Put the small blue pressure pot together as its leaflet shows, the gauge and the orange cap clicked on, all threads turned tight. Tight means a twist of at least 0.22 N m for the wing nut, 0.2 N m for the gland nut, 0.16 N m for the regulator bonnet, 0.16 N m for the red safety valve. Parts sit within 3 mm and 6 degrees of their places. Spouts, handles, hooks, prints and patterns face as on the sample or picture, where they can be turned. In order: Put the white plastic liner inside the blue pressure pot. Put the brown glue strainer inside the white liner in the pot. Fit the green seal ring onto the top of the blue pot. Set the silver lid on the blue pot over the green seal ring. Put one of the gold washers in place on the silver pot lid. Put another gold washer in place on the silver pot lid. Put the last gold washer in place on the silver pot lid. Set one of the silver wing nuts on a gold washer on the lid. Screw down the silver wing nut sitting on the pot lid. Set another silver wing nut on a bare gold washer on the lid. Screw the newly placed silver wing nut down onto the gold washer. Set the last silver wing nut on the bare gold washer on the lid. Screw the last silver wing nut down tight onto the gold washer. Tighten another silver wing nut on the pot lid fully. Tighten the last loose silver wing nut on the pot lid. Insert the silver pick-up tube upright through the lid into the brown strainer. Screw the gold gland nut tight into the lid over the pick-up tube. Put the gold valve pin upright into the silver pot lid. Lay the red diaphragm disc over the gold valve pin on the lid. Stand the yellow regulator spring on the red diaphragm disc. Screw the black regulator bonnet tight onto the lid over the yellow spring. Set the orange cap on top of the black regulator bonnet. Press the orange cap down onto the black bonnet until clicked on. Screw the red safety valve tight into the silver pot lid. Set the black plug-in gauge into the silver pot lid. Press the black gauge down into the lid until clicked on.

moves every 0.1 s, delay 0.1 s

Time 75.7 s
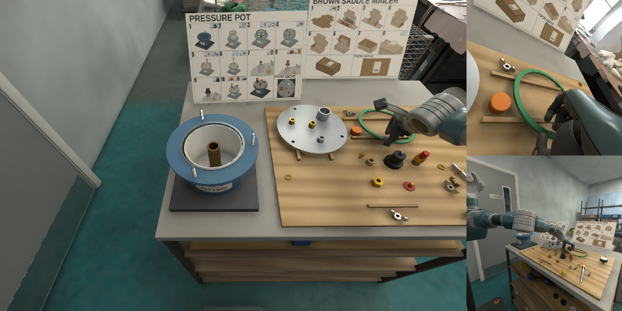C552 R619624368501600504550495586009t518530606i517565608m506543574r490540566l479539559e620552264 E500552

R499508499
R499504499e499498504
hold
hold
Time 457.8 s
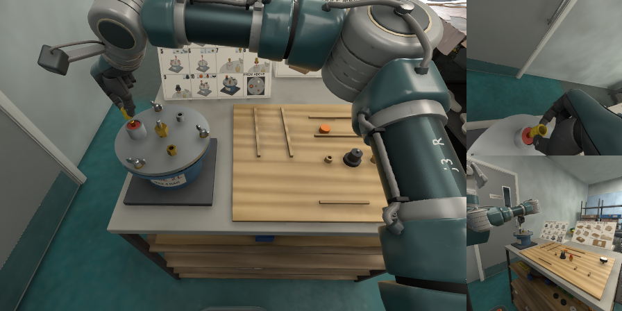C552 R441574342501600498420502560007t515531624i516561625m507545563r490543555l478542551e543529316 E500552

hold
hold
R500504498
R501508498
R501509499
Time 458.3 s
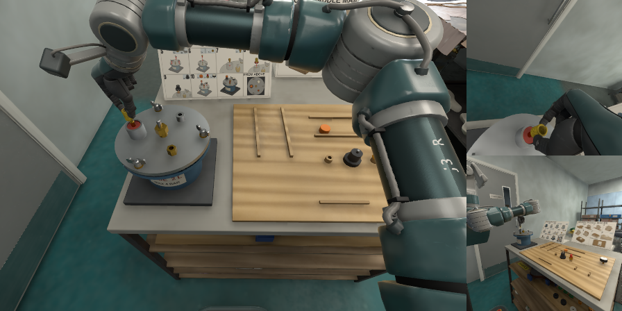C552 R441575342501600498420502560007t515531624i516561625m507545563r490543555l478542551e544529316 E500552

R500509499t502508498
R499509499
R499508498
hold
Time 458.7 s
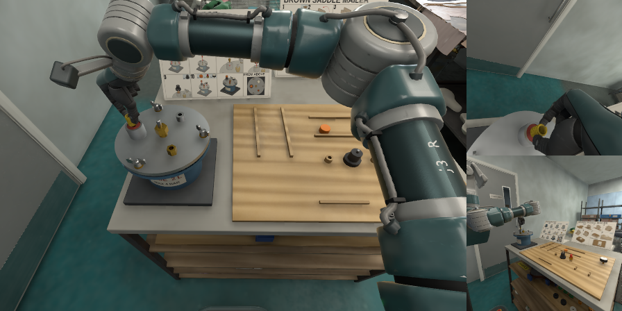C552 R441579342501600498420502560007t516531624i516561625m507545563r490543555l478542551e544532317 E500552

R500501499
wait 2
Rt501506498i501495498
Rt500502500i500498500
Rt500499500i500501500
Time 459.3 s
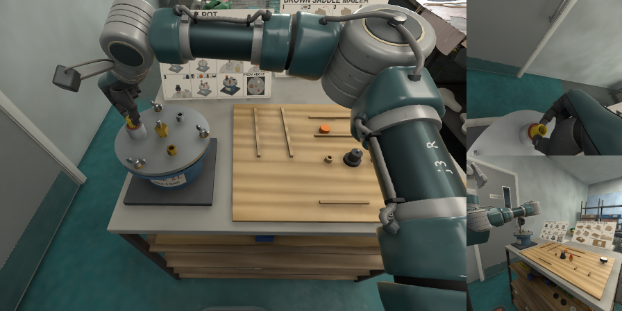C552 R441580342501600498420501560007t516531624i516561625m507545563r490543555l478542551e544532317 E500552

Rt500498500i500501500
Rt500498500i500502500
Rt500498500i500502500
Rt500496500i500505500m500500502r500499501l500499501
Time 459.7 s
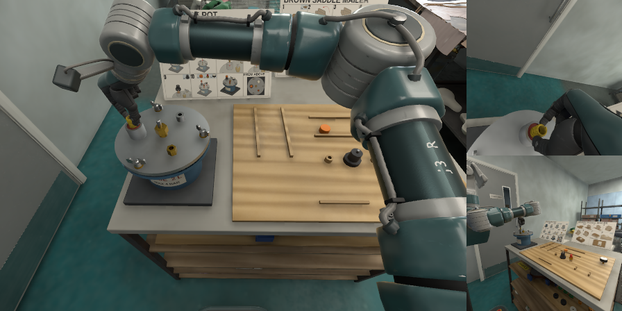C552 R441580342501600498420501560010t516529624i515563625m507545563r490543555l478542551e544532317 E500552

Rt500497500r500499502
Rm499499507r500498506l501498505
Ri500502500m499498508r500499504l501499504
Rm500498505r500498507l501499506
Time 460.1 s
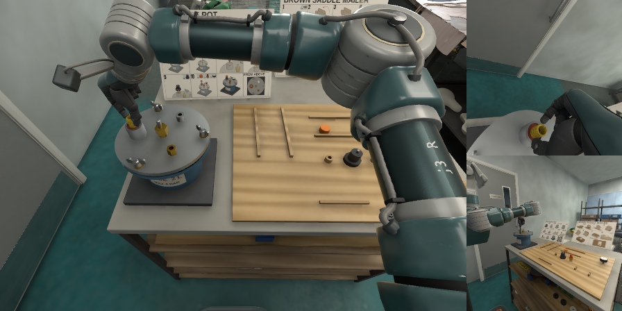C552 R441580342501600498420501560015t516526624i515567625m507544566r490542558l478540552e544532317 E500552

Rt499500500m500499503r500499505
Rm500500502r500499504l500499504
Rr500500502l500500502
hold
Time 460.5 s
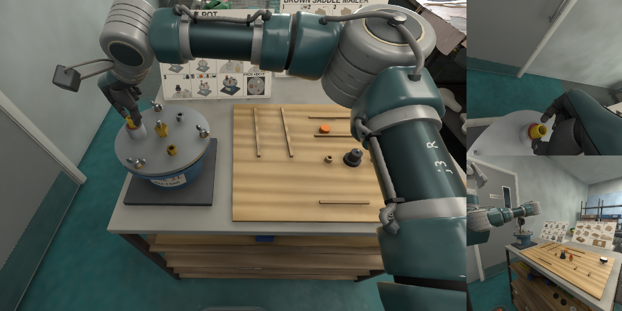C552 R441580342501600498420501560015t515525624i516569626m506542572r490540565l478539559e544532317 E500552

R499499499t500497500i499503500m500501501
R499492499t500492500i499508500m500501501e499495499
R502485499m500501501e502491498
R514484499500503500500e513490497
R528487500500506500500i500501500e525492496
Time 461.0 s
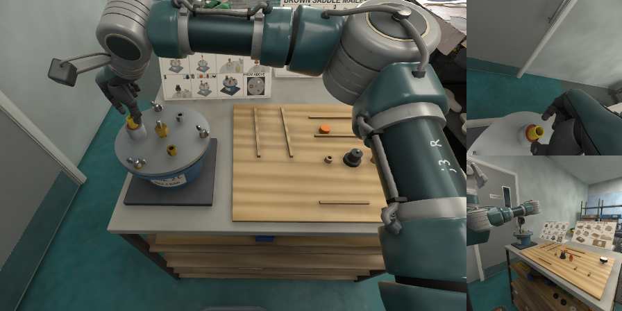C552 R442577342501600498420501560025t515519624i515575626m506543574r490540566l478539560e544530316 E500552

R541497501500509500500e536496495
R548507501500511500500e542500493
R551512501500511500500e544503491
R551512501500511500500
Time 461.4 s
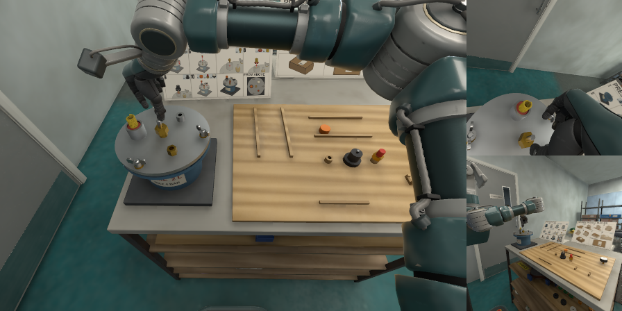C552 R458575343500600499428501569027t515518624i515576626m506543574r490540566l478539560e559528314 E500552

R550512501500511499500
R549512501500511499500
R549512501500511499500e540506482
R550512501500512499500e538506480
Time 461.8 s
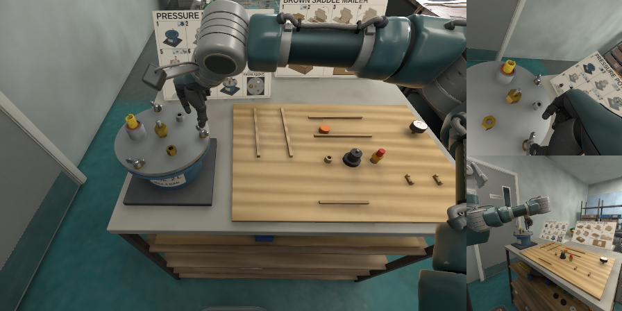C552 R480580344500600499441501580027t515518624i515576626m506543574r490540566l478539560e577531308 E500552

R550511501500512500500e536507478
R550512501499511500500e536510476
R550512501500511499500e535510474
R549512501500511499500e532510473
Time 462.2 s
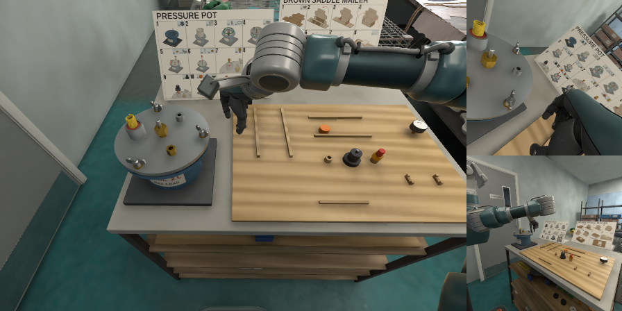C552 R505586346499600499458501591027t515518624i515576626m506543574r490540566l478539560e598535295 E500552

R549512501500511499500e531510471
R550512502500511499500e527511471
R550512501500512499500e527512469
R550512501500512500500e524511468
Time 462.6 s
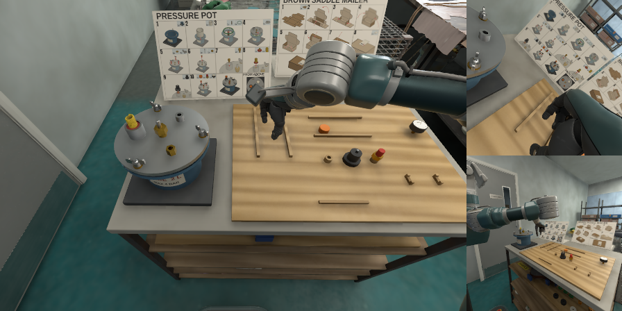C552 R527592347500600499474501596027t515518624i515576626m506543574r490540566l478539560e610539283 E500552

R549511501500511500500
R550511502500511499500
R550511502500511499500
R550512501500511499500
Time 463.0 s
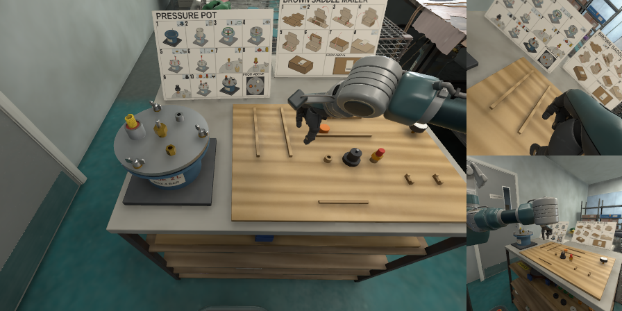C552 R546596348499600499488501599027t515518624i515576626m506543574r490540566l478539560e616543272 E500552

R550511501501511500500
R549511501501512500500
R550511501500512499500
R548512502500511499500e506504479
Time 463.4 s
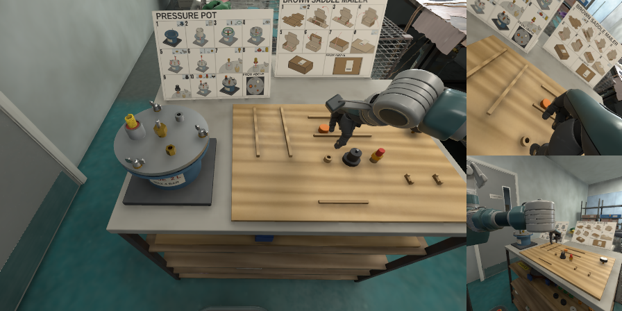C552 R569601349499600500506500600027t515518624i515576626m506543574r490540566l478539560e622547260 E500552

R541514501500509500500e504502484
R531516500500507500500
R516516500501504499500
R504514499
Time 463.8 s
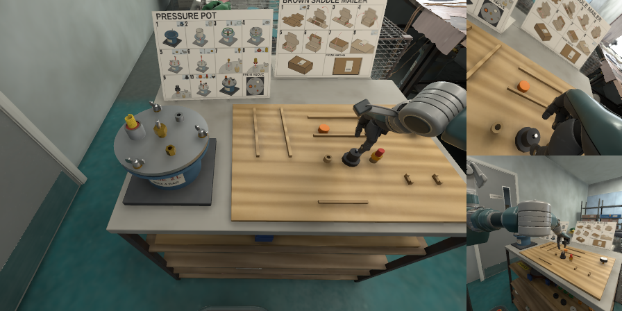C552 R588609350499600499520501598027t515518624i515576626m506543574r490540566l478539560e624549253 E500552

R499507499
R498502499500500500500
hold
hold
hold
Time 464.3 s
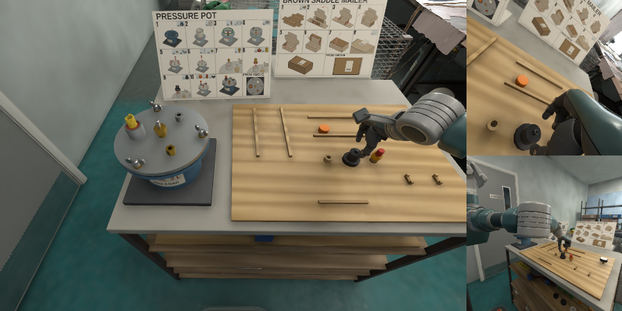C552 R588612350500600500521500598027t515518624i515576626m506543574r490540566l478539560e624550253 E500552

hold
hold
R499498500
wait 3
R498504498
R498509498
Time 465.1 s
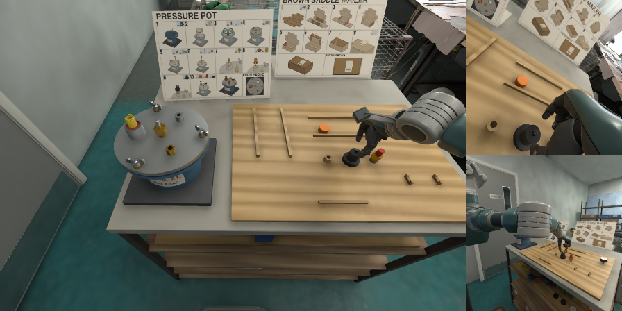C552 R588612351500600500521500598027t515518624i515576626m506543574r490540566l478539560e624550253 E500552

R498513498
R499515498
R499513498
R499508498
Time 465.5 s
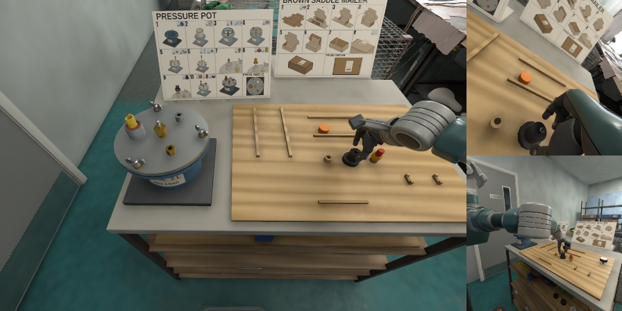C552 R588617350500600500521500598027t515518624i515576626m506543574r490540566l478539560e623551254 E500552

R499504499
hold
R499499499
hold
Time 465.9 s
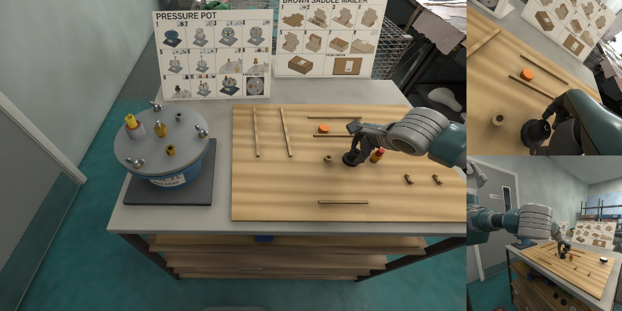C552 R588620350500600500521500598027t515518624i515576626m506543574r490540566l478539560e623551254 E500552

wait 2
Rt500505500i500494500
hold
Rt500505500i500494500
Rt500504500i500494500
Rt500504500i500494500
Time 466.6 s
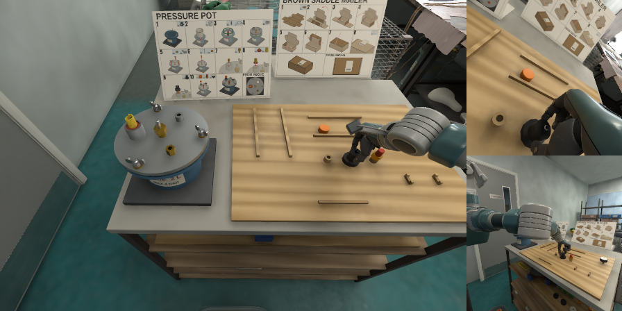C552 R588620350500600500521500598020t515522624i515571626m506543574r490540566l478539560e623551254 E500552

Rt500504500i500494500
Rt500504500i500499499
Rt500506499i501491498
Rt501513496i502484495m500500497r500500497l500500497
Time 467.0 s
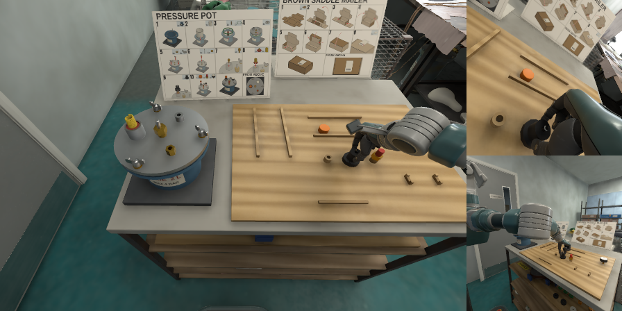C552 R588619350500600500521500598016t515525625i515568626m506544574r490540566l478539560e623551254 E500552

Rt502519494i504477493l501500497
Rm500500497r500500497
Rt501519494m500500497r500500497l501501498
Rm500500497l501500498
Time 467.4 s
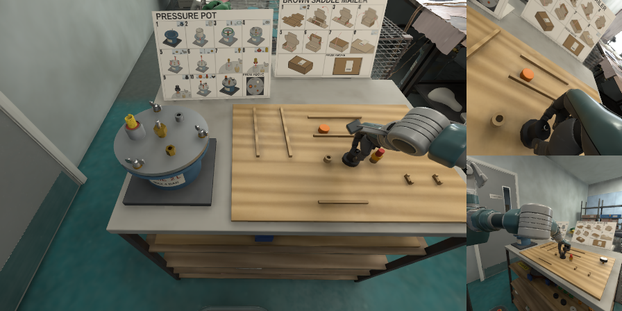C552 R588620350500600500521500598014t515526624i516566626m506544570r490540562l479540556e623551254 E500552

Rt502519495i502479493m500500497r500500497l500500498
Rm500500497r500500497l500500498
R498495499
R498486499m500500497r500501497l500501498
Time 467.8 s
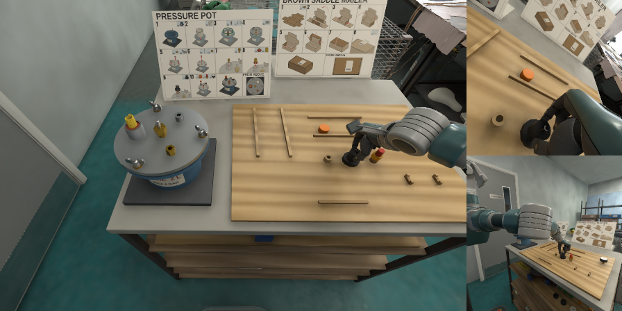C552 R588619350500600500521500598014t515526624i515566625m507544567r490540559l479540554e623551254 E500552

R494476499499499499500
R485468498499497500500
R471467498500494500500m500501498r499501499l500501499
R458474498500490500500e496492513
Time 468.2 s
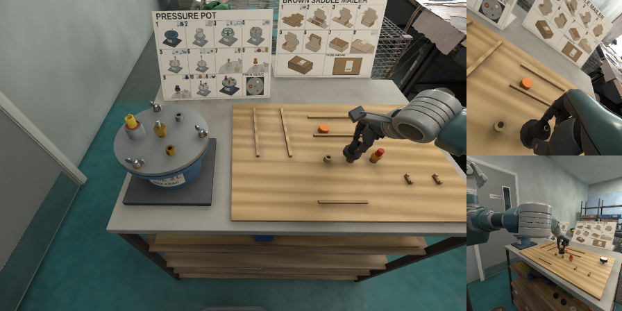C552 R581607350500600500516500599014t515526624i515566625m507544564r490541557l478541552e623549255 E500552

R449480498500488500500e494489519
R446482497500488500500r500502499l500500499e493491522
R446482497500487500500e492493523
R447482497500487501500e489492526
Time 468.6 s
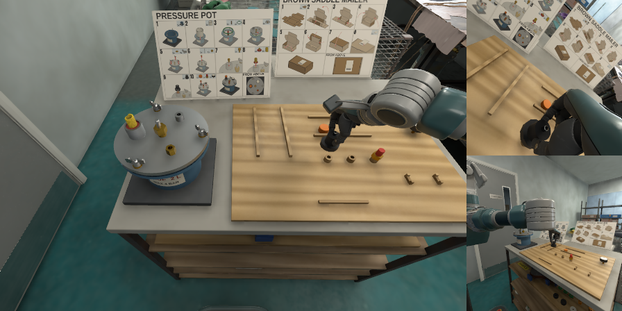C552 R559599349500600500498500600014t515526624i515566625m507545563r490543556l478541551e620545265 E500552

R447481497500488501500e487489527
R446482497500488501500
R447482497500487500500
R447482497500487500500
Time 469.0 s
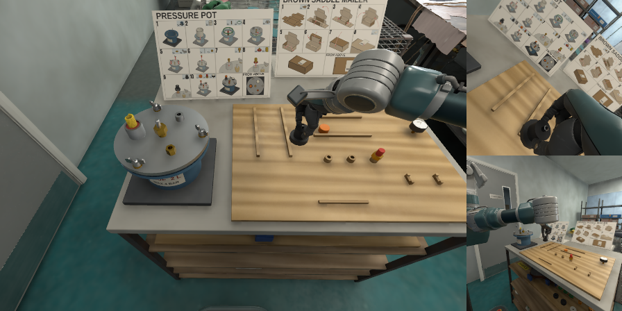C552 R539592348500600500481500598014t515526624i515566625m507545563r490543556l478541551e615541275 E500552

R447482497500488501500
R447482497500488501500e474484529
R447481497500487500500
R447481497500487500500
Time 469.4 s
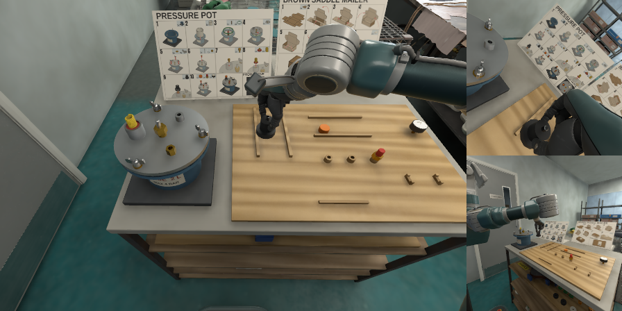C552 R517584346500600499463501593014t515526624i515566625m507545563r490543556l478541551e605536288 E500552

R447482497500487501500
R447482497500488501500
R447482497500488501500e463488523
R447481497500487501500e463488520
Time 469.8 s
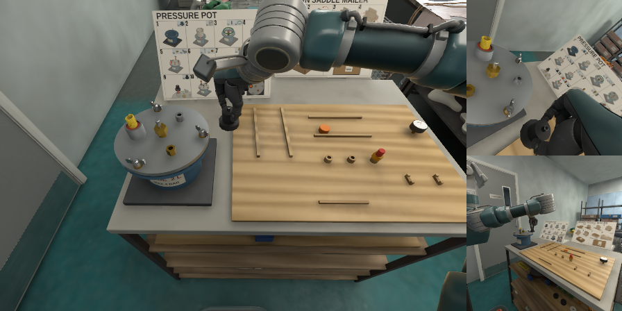C552 R491576345499600498444501583014t515526624i515566625m507545563r490543556l478541551e586529302 E500552

R447482497501487500500e461490519
R447482497501488500500e461492517
R447482497500488501500e459494515
R448482497500488501500e458496513
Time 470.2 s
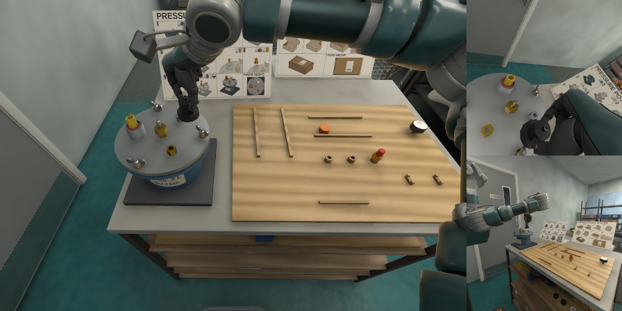C552 R471569344500600498431501572014t515526624i515566625m507545563r490543556l478541551e573525308 E500552

R448482497500488501500e456497511
R447482496500487501500e454498509
R452490497501489501500
R463504497501492500500
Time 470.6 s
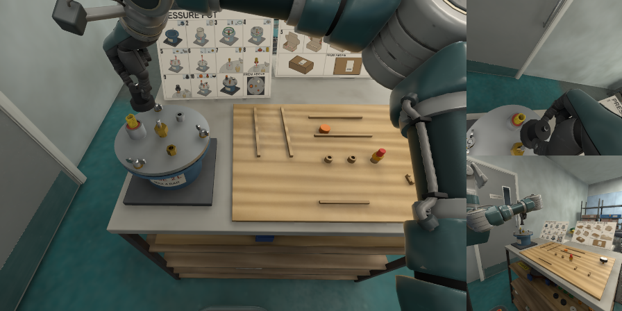C552 R449562343499600498418501558014t515526624i515566625m507545563r490543556l478541551e554523313 E500552

R477515498500495500500
R490517499500497501500
R498512499
hold
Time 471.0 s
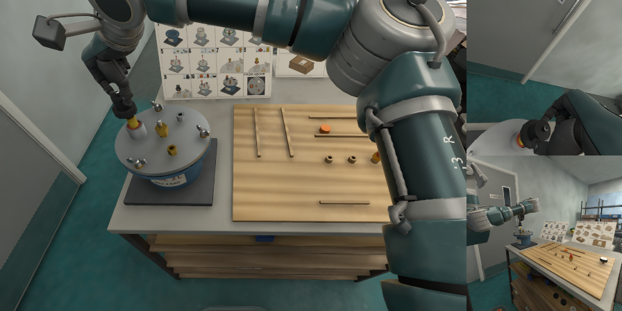C552 R441568342499600498415500552014t515526624i515566625m507545563r490543556l478541551e544527315 E500552

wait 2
R500500499
R500500499
Rt501520494
R500501498
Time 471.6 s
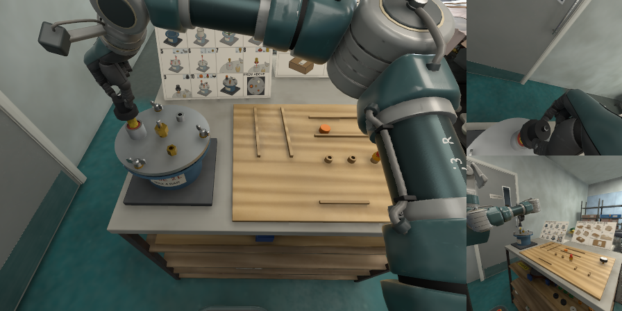C552 R441568342498600498415500552014t515526624i515566625m507545563r490543556l478541551e545527315 E500552

hold
R500500499
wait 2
R500504498501500499500
R500508498
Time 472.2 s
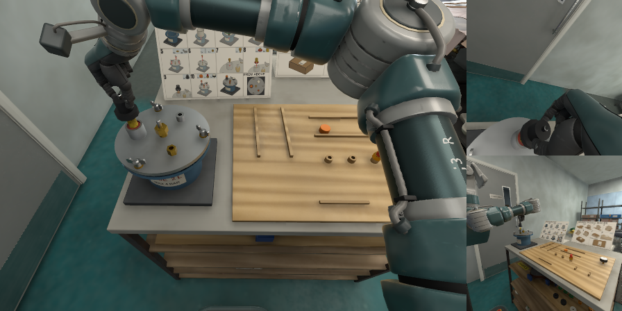C552 R441568342499600498415500552014t515526624i515566625m507545563r490543556l478541551e545528316 E500552

R500508498500500499500
R500507498500500499500
R499506498
R499504499
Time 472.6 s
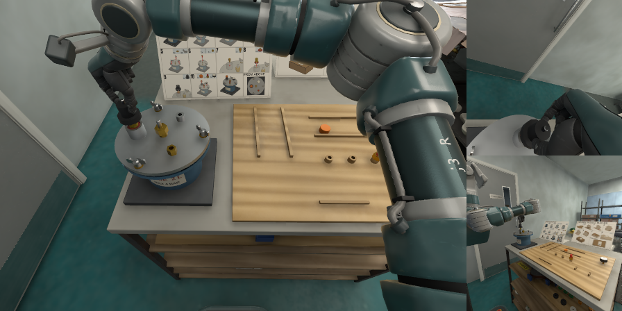C552 R441572342500600498415501552014t515526624i515566625m507545563r490543556l478541551e545529316 E500552

hold
hold
hold
R499504499
R499508499e500500500
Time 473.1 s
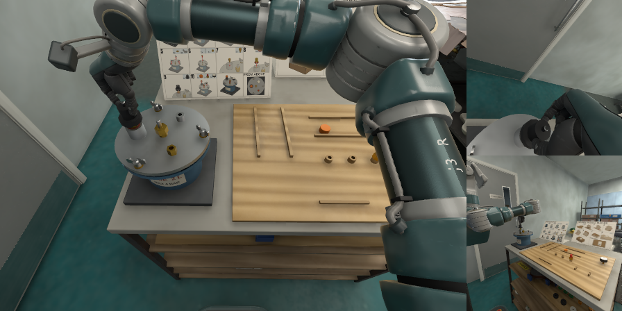C552 R441572342500600499415501552014t515526624i515566625m507545563r490543556l478541551e545529316 E500552

R499510499e500500500
R499508499e499504501
R499507499
R499505499
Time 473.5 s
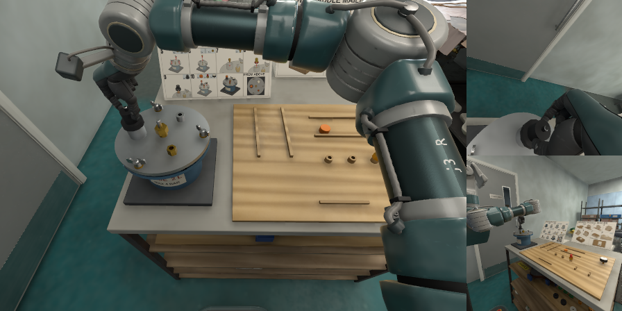C552 R441577342500600498415501552014t515526624i515566625m507545563r490543556l478541551e545530316 E500552

hold
hold
R507499500t501515496i503484496
R515498501501500499500t500505499i501495499
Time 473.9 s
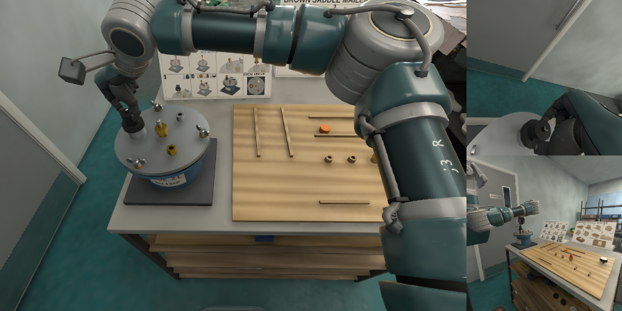C552 R441577342500600499415501552014t515526624i515566625m507545563r490543556l478541551e545530316 E500552

R520498500t500498500i500499499
R522499497t499495501i500497499
R520499490t499493501i500495499
R514499484500500500500t499495500i501494499
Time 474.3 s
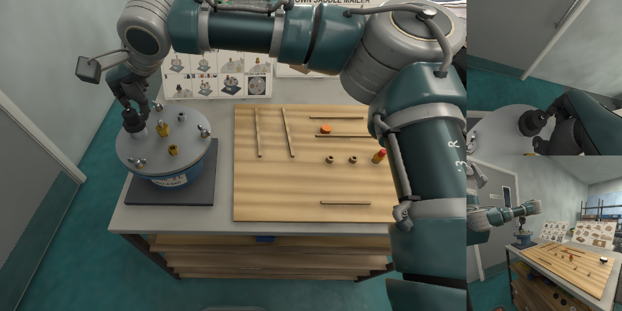C552 R448577343501600500415501552018t515527624i514576626m507545563r490543556l478541551e552530315 E500552

R506499480t500494500i502497499m500500502r500499501l500499501
R499500479t500492500i502503499m500499506r500499502
R491501483t500494500i501507500r500498506l501498505
R487501489i501509500m500500506r500499504l501499504
